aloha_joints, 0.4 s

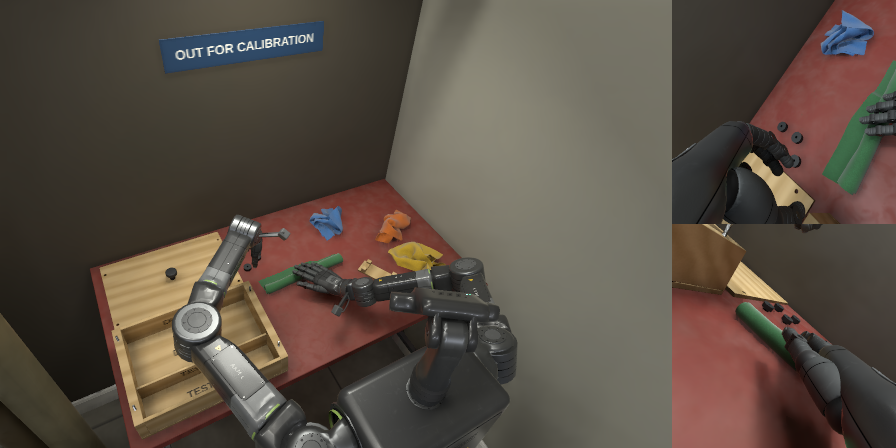R joints 67 39 -97 95 3 -34 83, 560 -90 839, 34 19 -92, 85 36 38, 30, tips 56 103 75, 27 144 97, 4 154 102, -17 145 97, -40 123 85. L joints 97 21 -96 64 85 -59 21, 639 79 1023, -8 4 -100, -90 42 8, 36, tips 15 -21 124, 24 -73 125, 6 -72 125, -10 -40 66, -21 -39 60. Torso joints 321. Base. Camera -194 369 2026, 60 -40 -69, -49 -87 9
[1.689, 0.363, -1.667, 1.114, 1.488, -1.021, 0.363, 0.37, 0.015, -0.021, 0.124, 0.024, -0.073, 0.125, 0.006, -0.072, 0.125, -0.010, -0.040, 0.066, -0.021, -0.039, 0.060, 1.166, 0.684, -1.692, 1.664, 0.054, -0.602, 1.453, 0.32, 0.056, 0.103, 0.075, 0.027, 0.144, 0.097, 0.004, 0.154, 0.102, -0.017, 0.145, 0.097, -0.040, 0.123, 0.085, 0.321, 0.000, 0.000, 0.000]

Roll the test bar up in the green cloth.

[1.689, 0.363, -1.667, 1.114, 1.488, -1.021, 0.364, 0.37, 0.015, -0.022, 0.124, 0.024, -0.073, 0.125, 0.006, -0.072, 0.126, -0.010, -0.040, 0.065, -0.021, -0.039, 0.060, 1.160, 0.683, -1.690, 1.661, 0.050, -0.598, 1.453, 0.32, 0.056, 0.103, 0.074, 0.026, 0.143, 0.096, 0.004, 0.153, 0.102, -0.017, 0.144, 0.097, -0.040, 0.122, 0.085, 0.321, 0.000, 0.000, 0.000]
